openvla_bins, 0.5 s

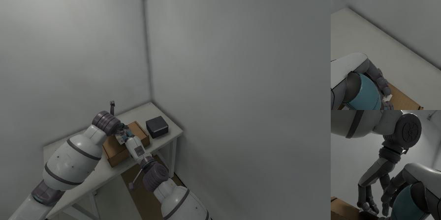R -201 164 694, -51 -7 86, -27 -93 -23, 31, tips 20 31 152, 30 82 155, 6 82 154. L -248 111 779, 44 19 88, 88 -29 -38, 14, tips 21 -41 154, 30 -76 155, 6 -74 154. Base. Camera 710, 0 -76 -65

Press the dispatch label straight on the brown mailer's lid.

131 131 125 128 128 128 62 129 129 129 128 128 128 128 128 128 128 128 128 128 128 128 49 128 128 128 128 128 128 128 127 128 128 128 128
